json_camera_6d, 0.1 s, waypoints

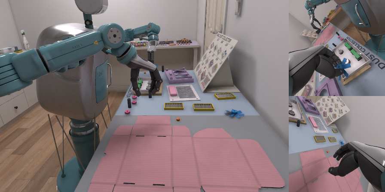R 5 -17 689, 6 92 39, 91 -21 35, 36, tips 16 21 125, 24 72 125, 6 72 125. L 45 -203 1243, 6 92 39, 8 -40 92, 16, tips 15 -30 124, 24 -60 125, 6 -62 125. Base. Camera 418, -6 -92 -39
{"right": {"position": [0.005, -0.017, 0.689], "rotation": [-0.401, -0.336, 0.852, 0.914, -0.206, 0.349], "gripper": 0.036, "thumb": [0.016, 0.021, 0.125], "index": [0.024, 0.072, 0.125], "middle": [0.006, 0.072, 0.125]}, "left": {"position": [0.045, -0.203, 1.243], "rotation": [-0.995, 0.027, 0.099, 0.080, -0.395, 0.915], "gripper": 0.016, "thumb": [0.015, -0.030, 0.124], "index": [0.024, -0.060, 0.125], "middle": [0.006, -0.062, 0.125]}, "base": [0.000, 0.000, 0.000]}

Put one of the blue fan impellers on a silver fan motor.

{"right": {"position": [0.004, -0.017, 0.689], "rotation": [-0.393, -0.337, 0.855, 0.918, -0.200, 0.343], "gripper": 0.036, "thumb": [0.016, 0.021, 0.125], "index": [0.024, 0.072, 0.125], "middle": [0.006, 0.072, 0.125]}, "left": {"position": [0.036, -0.165, 1.205], "rotation": [-0.998, 0.045, 0.053, 0.032, -0.383, 0.923], "gripper": 0.001, "thumb": [0.016, -0.045, 0.120], "index": [0.023, -0.053, 0.123], "middle": [0.006, -0.054, 0.122]}, "base": [0.000, 0.000, 0.000]}
